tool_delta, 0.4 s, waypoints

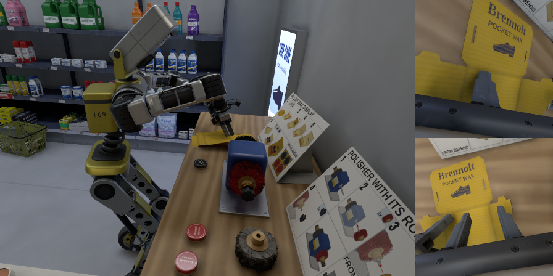R 137 506 1123, 41 90 11, 10 7 -99, 46. L 131 582 1235, 48 81 -33, 9 -42 -90, 0. Base. Camera 600, 2 44 90, 100 -4 0

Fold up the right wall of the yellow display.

R472504522493500496564 L498499503500499500500
